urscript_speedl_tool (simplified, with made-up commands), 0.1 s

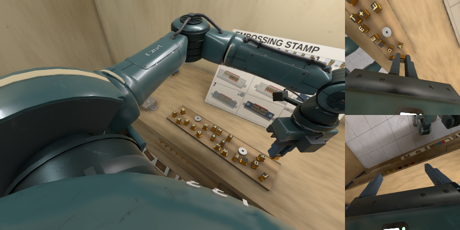R 438 180 -236, 0 100 0, -65 0 76, 110. L 288 356 195, 0 100 0, 100 0 4, 13. Base. Head 49 47. Camera 437, 0 73 68, 100 0 0

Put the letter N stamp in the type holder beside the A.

right: speedl(in_tool([0.000, 0.000, 0.000, 0.00, 0.00, 0.00]), a=5)
right: rq_move(0)
left: speedl(in_tool([0.133, -0.173, -0.009, 0.00, 0.01, -0.37]), a=5)
left: rq_move(255)
set_base([0.000, 0.000, 0.00])
set_head([0.00, 0.00])
